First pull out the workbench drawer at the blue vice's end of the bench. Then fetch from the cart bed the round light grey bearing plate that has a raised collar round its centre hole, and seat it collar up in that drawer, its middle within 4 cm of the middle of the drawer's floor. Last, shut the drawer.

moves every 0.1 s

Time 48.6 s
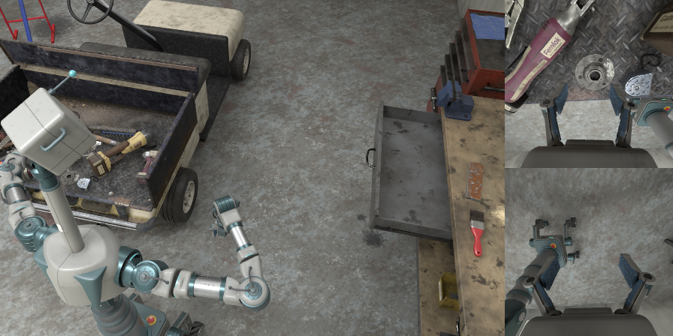C549 R474843459499600500593501465096e500801384 L263885590500600499594499465070e257810512

hold
L501498499
hold
L501500499500500500503
L503507498
L506516496e506504505
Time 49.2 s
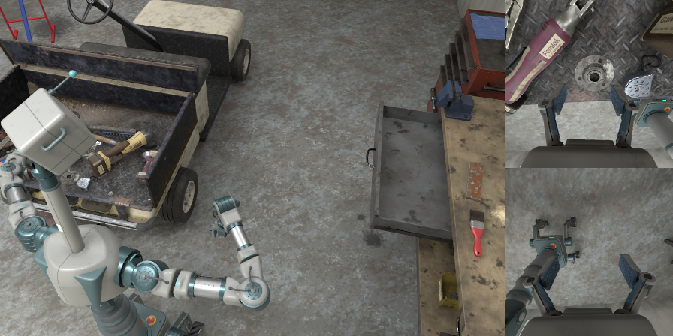C549 R474843458499600500593501464096e500801384 L264885590500600500594500465073e257811512

L507523496
L507525496501501500500
L505521496
L503515497
L502511498
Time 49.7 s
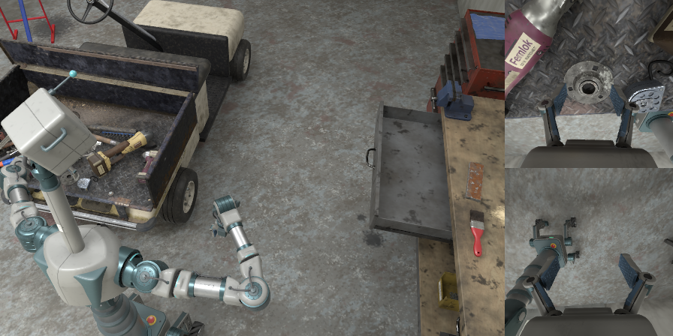C549 R474843458499600500593501465096e500802384 L267898588500600500594500465073e259815513

L500509499
L500504499
hold
hold
L500498499500500501460
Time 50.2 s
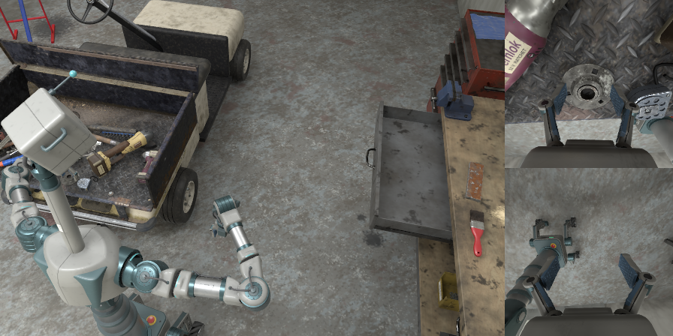C549 R474843458499600500593501465096e500802384 L267901588500600500594500465073e260816514

L500498499500500501460
L500498499500500500460
L499499498500500500460
L500501498500500500490
L500502499500500500490
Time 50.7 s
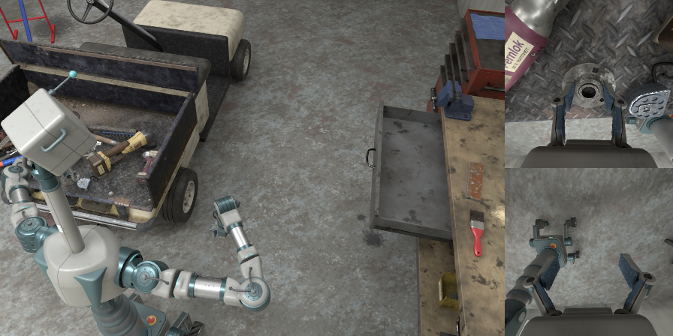C549 R474843458499600500593501464096e500802384 L267900588500600500594500465049e260816514

L500500499500500500490
L500492499500500500490
L500481499
L500463499
L501449498
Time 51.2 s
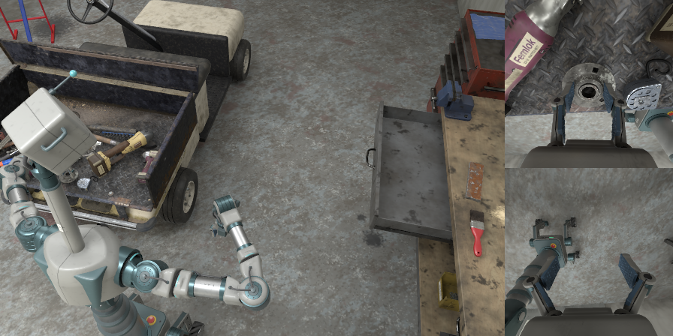C549 R474843459499600500593501465096e500802384 L267893589500600500594500465049e257813512

L503443496e491476495
L506444494e492476494
L512446488
L518450481
L525455476
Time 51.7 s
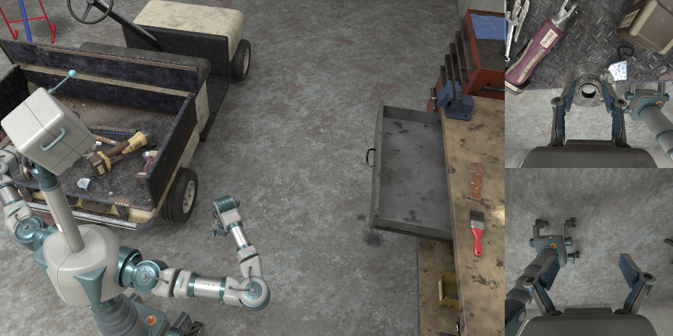C549 R474843459499600500593501464096e500801384 L272866584500600501594500465049e250801506

L530460472
L532464470
L533464469
L533464468e497489494
L532464469
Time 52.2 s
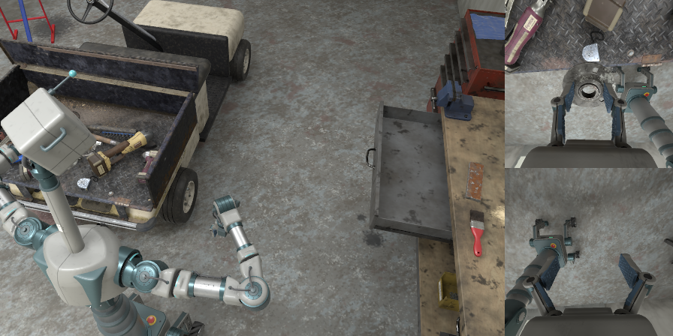C549 R474843459499600500593501465096e500801384 L288847568500600501593501465049e244797500

L526470475
L519478482
L511488489
hold
hold
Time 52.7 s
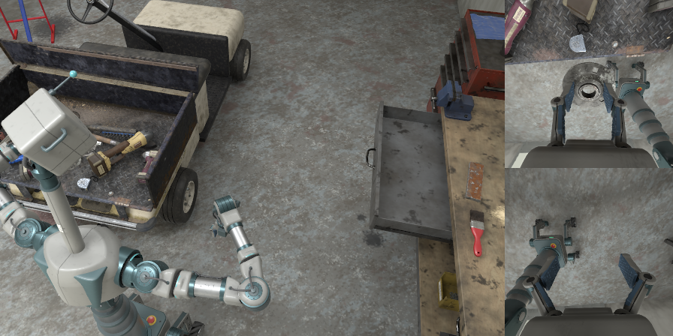C549 R474843458499600500593501465096e500802384 L296838560500600500593500464049e244794499

hold
hold
hold
B503498495
B508495485
B514490473
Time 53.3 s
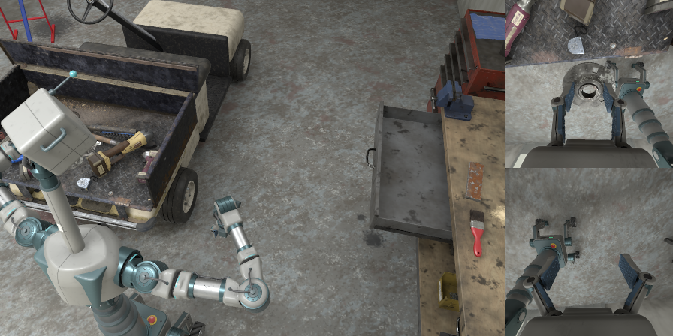C549 R475843458500600500593500463096e501802382 L298838561500600500593500463049e247794503

B519486463
B524482454
B528479446
B533475437
B536473430
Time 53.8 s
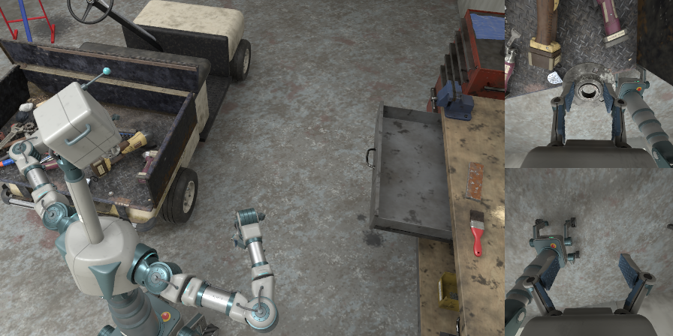C549 R497843443500600500584500446096e508802365 L343838579500600500584500446049e280794530

B538471426
B538470423
B540469421
B540468420
B539469422
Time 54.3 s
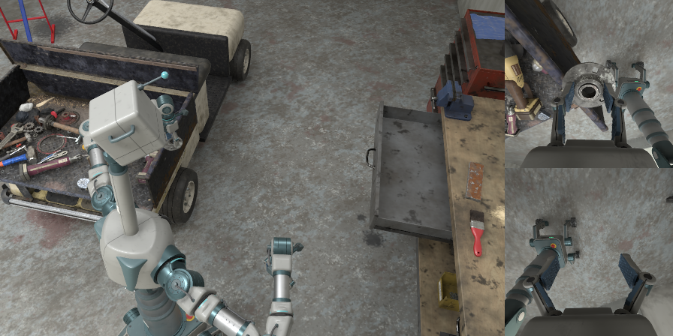C549 R524843414500600501565501424096e511802336 L415838589500600500565500424049e341794560

B537471425
B536473429
B533475435
B529478443
B525481451
